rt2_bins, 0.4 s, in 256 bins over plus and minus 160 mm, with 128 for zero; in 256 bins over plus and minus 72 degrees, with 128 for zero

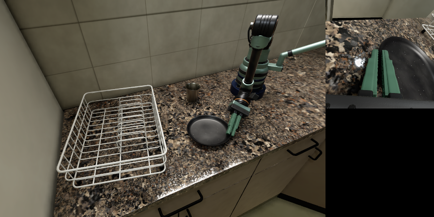R 390 -27 23, 92 -6 -40, 10 -92 38, 6. Camera 933 -43 536, -69 -38 -62, -45 89 -4

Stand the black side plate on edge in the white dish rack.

0 159 126 163 95 134 142 255
